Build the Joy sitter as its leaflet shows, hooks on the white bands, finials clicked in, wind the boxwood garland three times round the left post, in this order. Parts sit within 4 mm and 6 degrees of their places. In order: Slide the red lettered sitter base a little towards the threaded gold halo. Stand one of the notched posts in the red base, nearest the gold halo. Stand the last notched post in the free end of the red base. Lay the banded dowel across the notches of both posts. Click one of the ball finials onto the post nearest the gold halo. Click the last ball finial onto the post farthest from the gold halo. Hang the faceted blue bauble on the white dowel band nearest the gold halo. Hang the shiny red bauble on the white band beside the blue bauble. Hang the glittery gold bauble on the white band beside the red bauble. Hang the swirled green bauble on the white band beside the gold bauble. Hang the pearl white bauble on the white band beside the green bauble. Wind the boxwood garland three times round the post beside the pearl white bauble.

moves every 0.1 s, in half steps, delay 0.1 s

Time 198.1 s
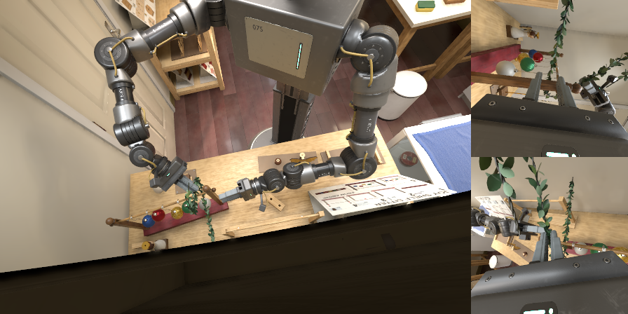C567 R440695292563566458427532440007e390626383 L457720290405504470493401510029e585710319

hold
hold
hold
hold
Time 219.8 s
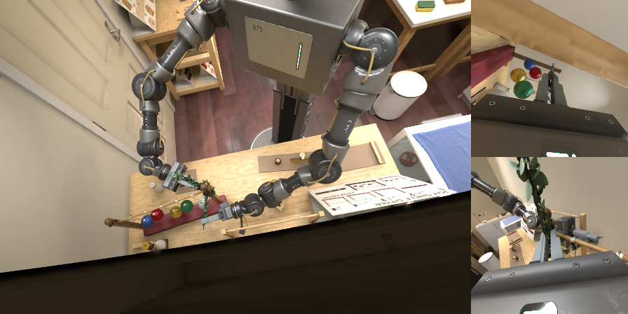C567 R437710301592508461461503408007e395668389 L436730270405497470508401486007e554703314

L500500500500500500505
hold
hold
hold
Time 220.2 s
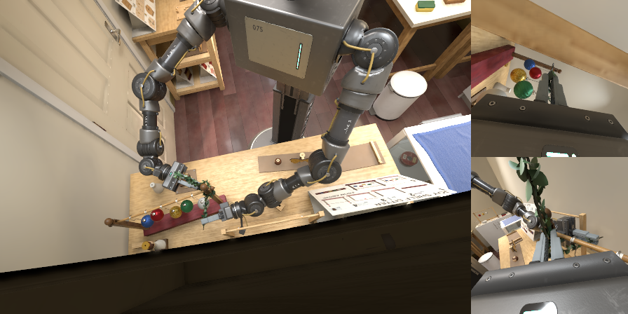C567 R437710301592508461461503408007e395668389 L436731270405497470508401486007e554703314

hold
hold
L508500496506488496500
L514502494512476494500
L522502495518470492500
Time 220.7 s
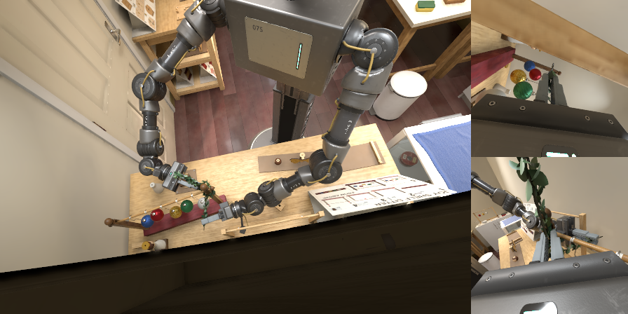C567 R437710301592508461461503408007e395668389 L436731269406499465507402483007e555703314

L524502493520468494500
L528502495522468497500
L528502497524468499500
L532502499526468501500
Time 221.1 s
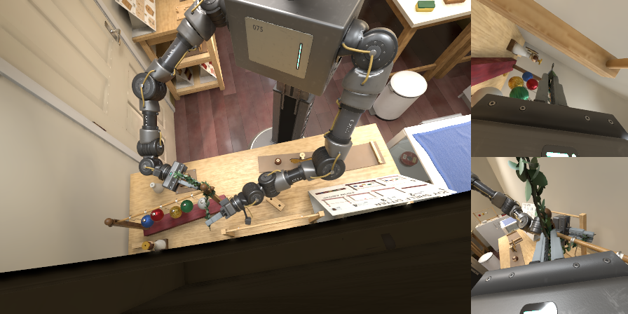C567 R437710301592508461461503408007e395668389 L442731268416509447508405471007e559707318

L534500501526470505500e505518530
L540500505528474513500e515520528
L546500511530480519500
L554502517529486523500
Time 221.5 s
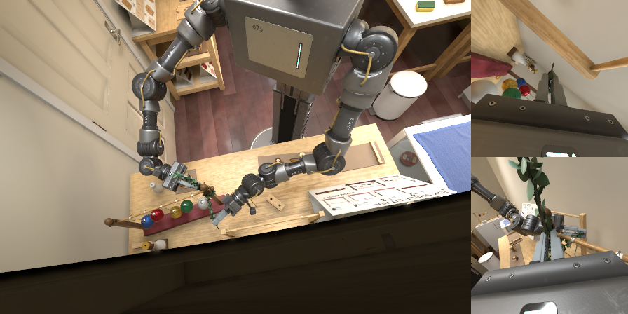C567 R437710301592508461461503408007e395668389 L450732269427517433522414454007e563713326

L558502521527490527500
L561504525525492531500
L559502527525494531500
L555502527525494531500
